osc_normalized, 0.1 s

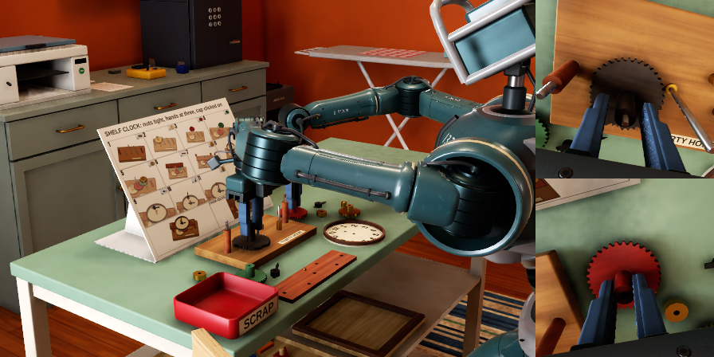R 539 -187 39, 0 0 -100, -15 -99 0, 17. L 524 49 61, 0 0 -100, -15 -99 0, 31. Base. Camera -147 1251 604, 44 -84 -30, -89 -46 0

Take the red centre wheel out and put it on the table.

[0.000, 0.000, 0.000, 0.000, 0.000, 0.000, 0.44, 0.000, 0.000, 0.000, 0.000, 0.000, 0.000, 1.00, 0.000, 0.000, 0.000]
